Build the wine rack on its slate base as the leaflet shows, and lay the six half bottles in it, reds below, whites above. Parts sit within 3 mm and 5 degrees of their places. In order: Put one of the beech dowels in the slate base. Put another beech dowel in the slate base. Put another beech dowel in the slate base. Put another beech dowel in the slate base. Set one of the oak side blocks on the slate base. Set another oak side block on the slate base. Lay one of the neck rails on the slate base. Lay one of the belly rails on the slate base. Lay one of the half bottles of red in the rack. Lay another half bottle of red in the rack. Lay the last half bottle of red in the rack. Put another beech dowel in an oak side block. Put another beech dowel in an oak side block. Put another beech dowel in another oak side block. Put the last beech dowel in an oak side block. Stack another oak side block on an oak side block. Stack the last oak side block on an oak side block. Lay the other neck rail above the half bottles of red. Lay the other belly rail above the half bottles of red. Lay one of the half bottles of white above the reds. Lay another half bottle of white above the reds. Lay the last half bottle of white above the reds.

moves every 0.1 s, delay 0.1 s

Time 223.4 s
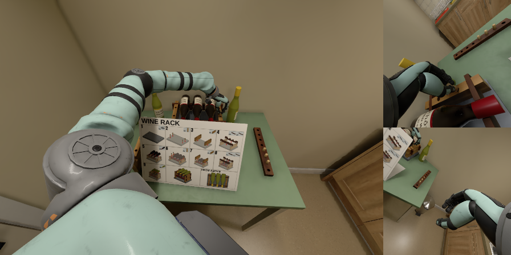C547 R603572251500600500533500594026t512520605i520559605m506559605e608530155 L535623393500600499402499478002t513467604i519454605m505450606e455558350 E542546

Lt498487495i499505498
hold
hold
hold
hold
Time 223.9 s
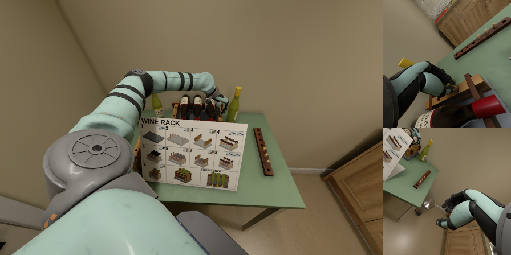C547 R603572251500600500533500594026t512520605i520559605m506559605e609530155 L536623393500600500402499478002t512467604i520455605m505450606e456558350 E542546

hold
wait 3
L500498499
hold
hold
hold
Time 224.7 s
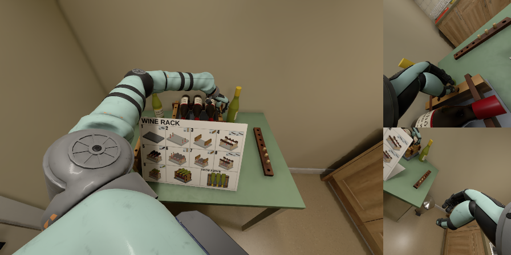C547 R603572251500600500533500594026t512520605i520559605m506559605e609530155 L536623393500600500402499478002t512467604i520455605m505450606e456558350 E542546

L499500499501500499500
L499501499504500497500
L499502499504500496500
L499502499
L499502499
L500502499
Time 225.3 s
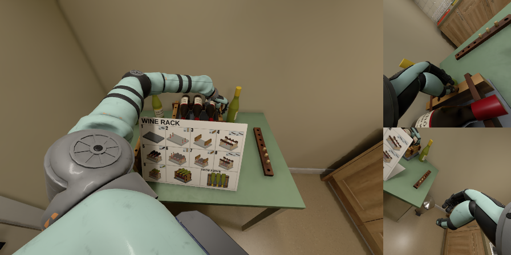C547 R603572251500600500533500594026t512520605i520559605m506559605e609530155 L536624394503600504402504478002t512467604i520455605m505450606e454559350 E542546

L500502499
L500501499
L499502499
L499503499t499488495i499504498m500512494
L499503499
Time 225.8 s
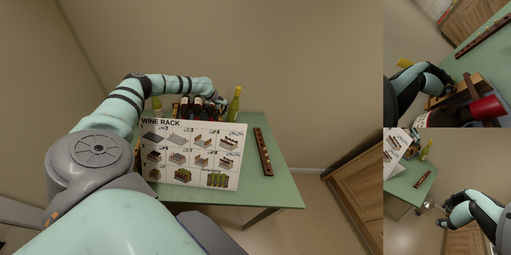C547 R603572251500600500533500594026t512520605i520559605m506559605e608530155 L536626393503600504402504478002t512467604i520455605m505450606e454560350 E542546

L499503499
L500498499m500510495
hold
hold
hold
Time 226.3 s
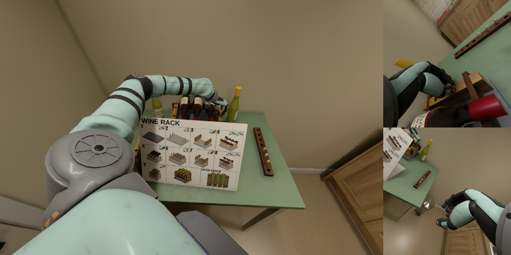C547 R603572251500600500533500594026t512520605i520559605m506559605e609530155 L536627393503600504402504478003t511468604i519455604m506450606e455561350 E542546

hold
hold
L499496498t501487495i500502499
L499493498501500499500
hold
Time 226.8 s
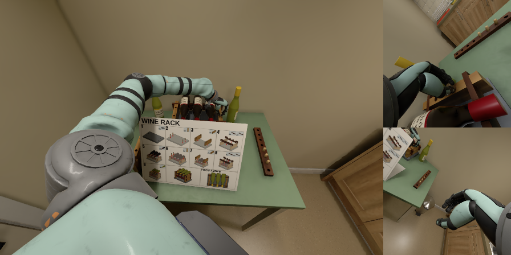C547 R603572251500600500533500594026t512520605i520559605m506559605e609530155 L536627393503600504402504478003t511468604i520455604m506450606e454560350 E542546

L499497499
Lm499512494
hold
hold
hold
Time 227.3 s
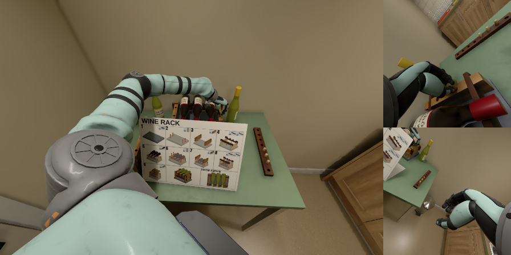C547 R603572251500600500533500594026t512520605i520559605m506559605e609530155 L536626393504600505402505478003t512467604i520455604m506450606e454560350 E542546

hold
L499499499499500498500
L498499500499500495500t502487495
L498500500500500495500
L499501500
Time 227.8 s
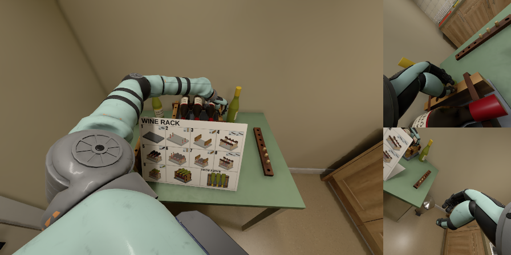C547 R603572251500600500533500594026t512520605i520559605m506559605e608530155 L536626394508600504403508478003t512467604i520455604m506450606e452561350 E542546

L499502499
L500502499
L500501499
L500501499
L499502499
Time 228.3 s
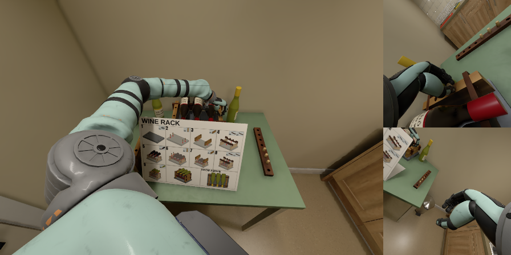C547 R603572251500600500533500594026t512520605i520559605m506559605e609530155 L536628394510599504403510478003t512467604i520455604m506450606e452563349 E542546

L499503499
L500503499
L500502499
L499501499
L499501499
